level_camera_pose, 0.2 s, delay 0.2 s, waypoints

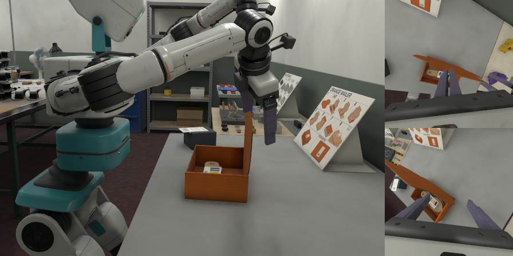R 167 177 853, 19 83 52, 31 45 -84, 115. L 190 67 1128, 11 97 -24, 39 -26 -88, 6. Base. Camera 421, 1 22 97, 100 -2 0
R542544463519583552531545416115 L547517532511597476539474412006 B500500500

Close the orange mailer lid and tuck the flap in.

R541544463 L548518530511596476539474412008
